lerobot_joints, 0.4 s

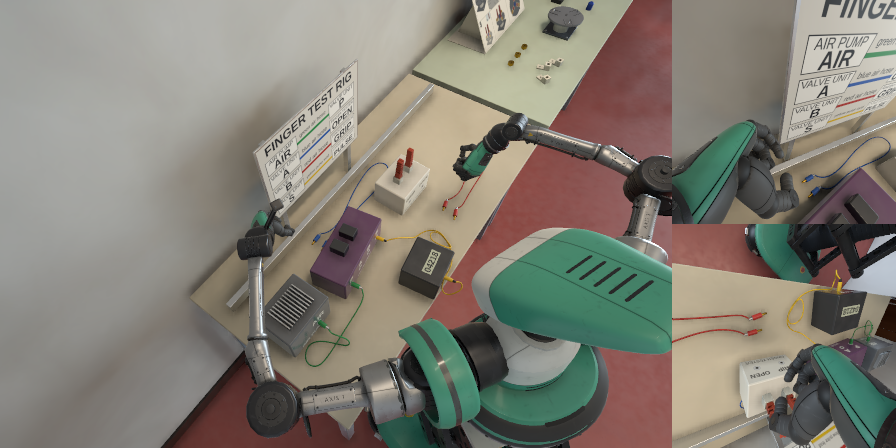R joints 118 54 -109 93 -65 60 40, 596 -190 212, 77 25 -59, -63 40 -67, 11, tips 17 28 106, 17 66 108, 6 43 74, -10 40 66, -22 39 59. L joints 79 86 -63 101 -86 53 -125, 552 370 250, 17 -61 -77, -90 -42 13, 12, tips 17 -28 106, 17 -66 108, 7 -44 74, -10 -40 66, -21 -39 60. Torso joints 239. Base. Camera -65 409 1185, 51 -15 -85, -35 -94 -5
{"right_j1.pos": 117.9, "right_j2.pos": 54.0, "right_j3.pos": -109.2, "right_j4.pos": 93.3, "right_j5.pos": -64.6, "right_j6.pos": 60.1, "right_j7.pos": 40.3, "right_grip.pos": 12, "right_thumb_x.pos": 17.4, "right_thumb_y.pos": 28.2, "right_thumb_z.pos": 106.2, "right_index_x.pos": 17.4, "right_index_y.pos": 66.1, "right_index_z.pos": 108.3, "right_middle_x.pos": 6.0, "right_middle_y.pos": 43.2, "right_middle_z.pos": 74.1, "right_ring_x.pos": -9.6, "right_ring_y.pos": 40.3, "right_ring_z.pos": 65.7, "right_little_x.pos": -21.5, "right_little_y.pos": 39.3, "right_little_z.pos": 59.1, "left_j1.pos": 79.3, "left_j2.pos": 85.8, "left_j3.pos": -63.0, "left_j4.pos": 101.0, "left_j5.pos": -85.8, "left_j6.pos": 53.1, "left_j7.pos": -125.2, "left_grip.pos": 12, "left_thumb_x.pos": 17.0, "left_thumb_y.pos": -28.1, "left_thumb_z.pos": 105.9, "left_index_x.pos": 17.3, "left_index_y.pos": -65.8, "left_index_z.pos": 108.2, "left_middle_x.pos": 6.6, "left_middle_y.pos": -43.7, "left_middle_z.pos": 74.3, "left_ring_x.pos": -9.8, "left_ring_y.pos": -40.3, "left_ring_z.pos": 66.1, "left_little_x.pos": -21.5, "left_little_y.pos": -39.0, "left_little_z.pos": 59.6, "t1.pos": 238.5, "forward.pos": 0.0, "left.pos": 0.0, "turn_left.pos": 0.0}

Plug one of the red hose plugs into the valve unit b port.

{"right_j1.pos": 122.4, "right_j2.pos": 53.7, "right_j3.pos": -113.3, "right_j4.pos": 89.2, "right_j5.pos": -56.1, "right_j6.pos": 61.3, "right_j7.pos": 77.2, "right_grip.pos": 12, "right_thumb_x.pos": 17.3, "right_thumb_y.pos": 28.1, "right_thumb_z.pos": 106.2, "right_index_x.pos": 17.5, "right_index_y.pos": 65.4, "right_index_z.pos": 108.0, "right_middle_x.pos": 6.1, "right_middle_y.pos": 43.4, "right_middle_z.pos": 73.8, "right_ring_x.pos": -9.7, "right_ring_y.pos": 40.3, "right_ring_z.pos": 65.7, "right_little_x.pos": -21.4, "right_little_y.pos": 39.3, "right_little_z.pos": 59.1, "left_j1.pos": 79.3, "left_j2.pos": 85.8, "left_j3.pos": -63.0, "left_j4.pos": 101.0, "left_j5.pos": -85.8, "left_j6.pos": 53.2, "left_j7.pos": -125.2, "left_grip.pos": 12, "left_thumb_x.pos": 16.8, "left_thumb_y.pos": -27.5, "left_thumb_z.pos": 106.3, "left_index_x.pos": 16.8, "left_index_y.pos": -66.1, "left_index_z.pos": 108.1, "left_middle_x.pos": 6.6, "left_middle_y.pos": -43.8, "left_middle_z.pos": 73.5, "left_ring_x.pos": -9.9, "left_ring_y.pos": -40.5, "left_ring_z.pos": 65.5, "left_little_x.pos": -21.0, "left_little_y.pos": -39.1, "left_little_z.pos": 58.8, "t1.pos": 238.5, "forward.pos": 0.1, "left.pos": 0.0, "turn_left.pos": 0.0}
